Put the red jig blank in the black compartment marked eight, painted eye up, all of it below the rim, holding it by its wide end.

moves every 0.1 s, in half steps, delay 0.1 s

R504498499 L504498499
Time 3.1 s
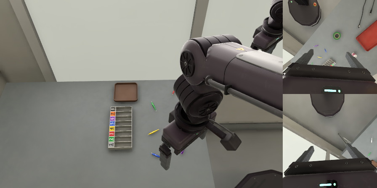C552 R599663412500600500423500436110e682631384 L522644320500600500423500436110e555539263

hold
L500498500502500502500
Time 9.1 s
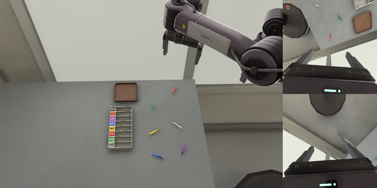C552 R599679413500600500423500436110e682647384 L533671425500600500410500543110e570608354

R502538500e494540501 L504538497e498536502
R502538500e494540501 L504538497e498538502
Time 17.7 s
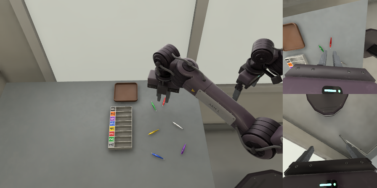C552 R599705413500600500423500436110e682674384 L517698398500600500597500474019e581661337

L504530499
L502534502500500502500
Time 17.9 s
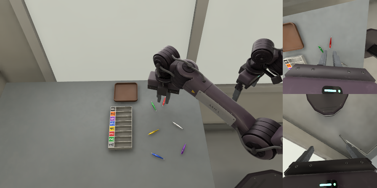C552 R599705412500600500423500436110e682674384 L517700398500600500597500474019e582661336

L502532502
L502524500
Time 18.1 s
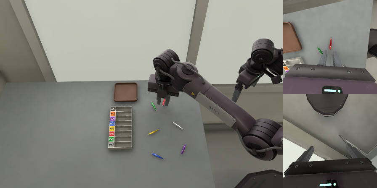C552 R599705412500600500423500436110e682674384 L517704399500600500597500474019e582662336

L504518497
L504512497
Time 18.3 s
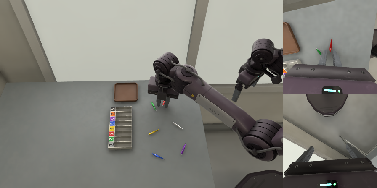C552 R599705413500600500423500436110e682674384 L517707399500600500597500474019e582662336

L502504500
hold
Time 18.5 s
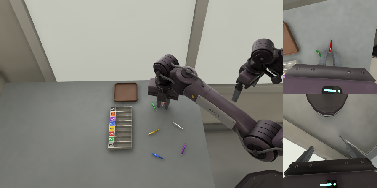C552 R599705412500600500423500436110e682674384 L517708398500600500597500474019e583662336

hold
L502504500500500500481
